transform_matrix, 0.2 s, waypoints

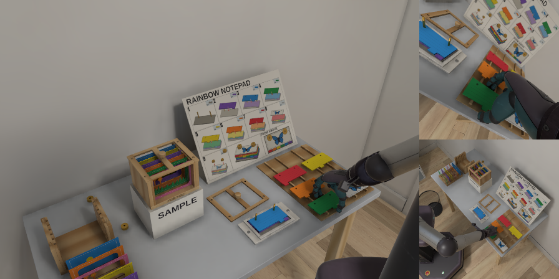R 554 46 24, 0 0 -100, 76 64 0, 67, tips 15 6 125, 24 88 125, 6 88 125, -10 40 66, -22 39 60. Base. Camera -268 314 811, 81 10 -57, 12 -99 -1
matrix: -0.644 0.765 -0.001 0.554 0.765 0.644 -0.002 0.046 -0.001 -0.002 -1.000 0.024; gripper: 0.067; thumb: 0.015 0.006 0.125; index: 0.024 0.088 0.125; middle: 0.006 0.088 0.125; ring: -0.010 0.040 0.066; little: -0.022 0.039 0.060
base: 0.000 0.000 0.000

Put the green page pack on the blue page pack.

matrix: -0.644 0.765 -0.002 0.554 0.765 0.644 -0.002 0.046 -0.001 -0.003 -1.000 0.024; gripper: 0.046; thumb: 0.015 0.017 0.125; index: 0.023 0.075 0.125; middle: 0.006 0.076 0.125; little: -0.021 0.039 0.060
